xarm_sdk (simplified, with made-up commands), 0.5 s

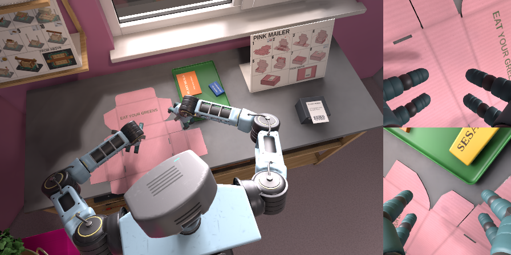R 556 -80 845, 30 15 -94, -81 -48 -33, 90, tips 19 -53 131, 19 53 131, -19 53 131, -19 -53 131. L 504 146 841, 31 10 -95, 89 -39 25, 41, tips 19 28 113, 19 -28 113, -19 -29 113, -19 28 113. Base. Camera -10 -2 1956, 41 -10 -91, -25 -97 -1
right.set_servo_cartesian([556.5, -80.0, 844.8, -160.6, -1.3, -59.7])
right.set_gripper_position(682)
right.move_thumb(18.6, -52.9, 131.3)
right.move_index(18.6, 53.0, 131.1)
right.move_middle(-18.6, 53.5, 130.7)
right.move_ring(-18.6, -53.0, 131.2)
left.set_servo_cartesian([504.2, 145.7, 840.6, 165.4, -11.8, 69.3])
left.set_gripper_position(310)
left.move_thumb(18.6, 28.4, 112.6)
left.move_index(18.6, -28.5, 112.7)
left.move_middle(-18.6, -28.9, 113.0)
left.move_ring(-18.6, 28.5, 112.6)
base.move(0.0, 0.0, 0.0)

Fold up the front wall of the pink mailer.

right.set_servo_cartesian([572.7, -60.7, 855.1, -172.6, 17.8, -100.6])
right.set_gripper_position(680)
right.move_thumb(18.6, -52.6, 130.7)
right.move_index(18.6, 52.7, 131.3)
right.move_middle(-18.6, 53.2, 130.7)
right.move_ring(-18.6, -52.6, 131.1)
left.set_servo_cartesian([480.8, 60.4, 844.7, 163.0, -0.2, 64.2])
left.set_gripper_position(309)
left.move_thumb(18.6, 28.2, 112.5)
left.move_index(18.6, -28.9, 112.6)
left.move_middle(-18.6, -29.0, 112.9)
left.move_ring(-18.6, 28.9, 112.6)
base.move(0.0, -0.1, 0.0)
